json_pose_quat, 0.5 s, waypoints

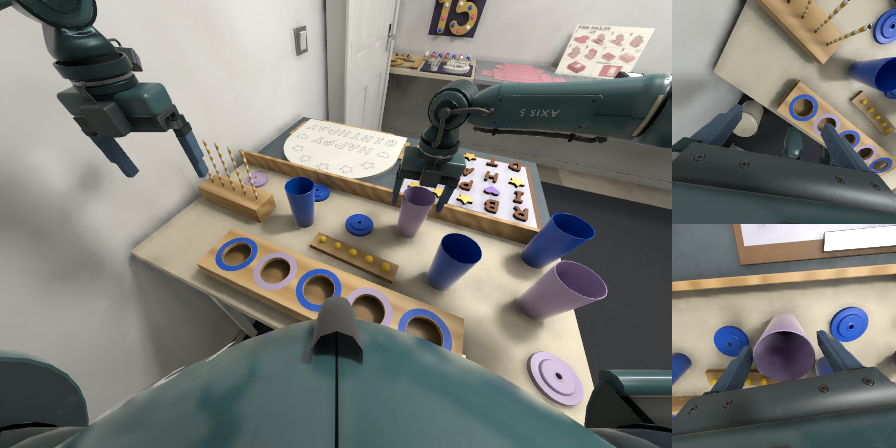R 488 -184 953, 1 0 -100, -26 -97 -1, 88. L 426 287 1084, 1 0 -100, 0 -100 0, 110. Base. Head 0 48. Camera 108 0 1300, 67 0 -74, 0 -100 0
{"right": {"position": [0.488, -0.184, 0.953], "rotation": [0.002, -0.991, 0.131, -0.002], "gripper": 0.088}, "left": {"position": [0.426, 0.287, 1.084], "rotation": [0.000, 1.000, 0.001, 0.003], "gripper": 0.110}, "base": [0.000, 0.000, 0.000], "head": [0.002, 0.839]}

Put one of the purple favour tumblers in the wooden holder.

{"right": {"rotation": [0.003, -0.991, 0.131, -0.003], "gripper": 0.064}, "left": {"position": [0.426, 0.286, 1.084]}, "head": [0.004, 0.838]}
